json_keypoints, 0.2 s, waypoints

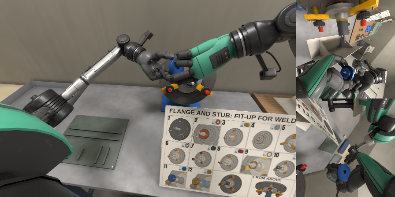R 433 123 353, 42 81 -40, -90 31 -32, 74, tips 14 2 124, 24 91 126, 6 91 125, -10 40 65, -22 39 59. L 442 138 351, -40 -83 38, -16 48 86, 47, tips 15 -18 124, 24 -79 126, 6 -81 125, -10 -43 56, -22 -42 51. Base. Head 28 40. Camera 93 40 538, 65 36 -67, 47 -88 -2
{"right": {"points": [382.5, 25.9, 401.4, 475.3, 109.1, 368.6, 391.3, 137.8, 338.1], "thumb": [14.5, 2.3, 124.3], "index": [24.1, 91.0, 125.5], "middle": [6.1, 91.4, 125.2], "ring": [-9.5, 40.0, 65.4], "little": [-21.6, 39.0, 59.3]}, "left": {"points": [489.7, 238.0, 305.2, 436.6, 153.8, 380.1, 447.4, 122.1, 322.5], "thumb": [15.3, -18.5, 124.1], "index": [24.2, -78.9, 125.6], "middle": [6.3, -81.4, 124.8], "ring": [-10.2, -42.6, 56.0], "little": [-21.9, -42.3, 51.2]}, "base": [0.0, 0.0, 0.000], "head": [0.490, 0.700]}

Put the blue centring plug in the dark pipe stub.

{"right": {"points": [384.0, 27.9, 400.1, 472.2, 112.6, 365.6, 397.4, 138.1, 338.4], "thumb": [15.5, 8.3, 124.3], "index": [24.1, 87.0, 125.5], "middle": [6.1, 86.4, 125.2], "ring": [-9.5, 40.0, 65.5], "little": [-21.3, 39.0, 58.6]}, "left": {"points": [489.6, 237.9, 305.4, 437.8, 150.2, 373.9, 446.1, 125.5, 329.0], "thumb": [17.9, -44.2, 117.4], "index": [22.2, -61.7, 122.6], "middle": [6.2, -71.4, 122.8], "ring": [-10.6, -42.1, 56.4], "little": [-21.5, -42.3, 51.3]}, "base": [0.1, 0.0, 0.000]}
